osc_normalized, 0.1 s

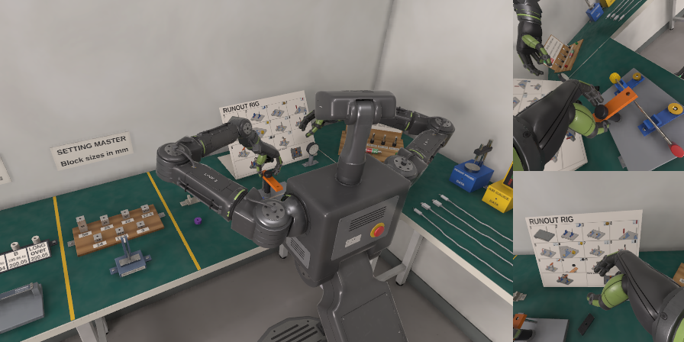R 500 -231 203, 17 62 -76, 96 -27 0, 45, tips 15 17 124, 24 76 126, 6 76 126, -10 40 66, -21 39 60. L 410 -5 126, 0 0 -100, 11 99 0, 38, tips 15 -20 124, 24 -73 125, 6 -74 125, -10 -41 66, -21 -39 60. Base. Camera -507 581 882, 71 -42 -57, -49 -87 2

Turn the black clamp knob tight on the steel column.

[0.000, 0.000, 0.000, 0.000, 0.000, 0.000, 0.06, 0.000, 0.000, 0.000, 0.000, 0.000, 0.000, 0.000, 0.000, 0.000, 0.000, 0.000, 0.000, 0.000, 0.000, 0.000, 0.000, 0.000, 0.000, 0.000, 0.000, 0.000, 0.24, -0.004, -0.021, 0.000, 0.000, 0.017, 0.000, 0.000, 0.019, 0.000, 0.000, 0.000, 0.000, 0.000, 0.000, 0.000, 0.000, 0.000, 0.000]
